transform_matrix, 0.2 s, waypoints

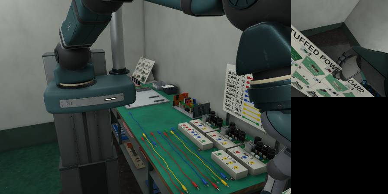R 728 227 1320, -26 -9 -96, 91 31 -27, 26, tips 15 27 124, 21 67 125, 4 69 125. Base. Camera 852 40 1527, -91 25 -33, 27 96 -3
matrix: -0.320 0.912 -0.258 0.728 0.947 0.306 -0.094 0.227 -0.007 -0.274 -0.962 1.320; gripper: 0.026; thumb: 0.015 0.027 0.124; index: 0.021 0.067 0.125; middle: 0.004 0.069 0.125
base: 0.000 0.000 0.000

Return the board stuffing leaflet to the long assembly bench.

matrix: -0.320 0.912 -0.257 0.722 0.947 0.306 -0.095 0.225 -0.008 -0.274 -0.962 1.308; gripper: 0.029; thumb: 0.015 0.024 0.124; index: 0.021 0.069 0.125
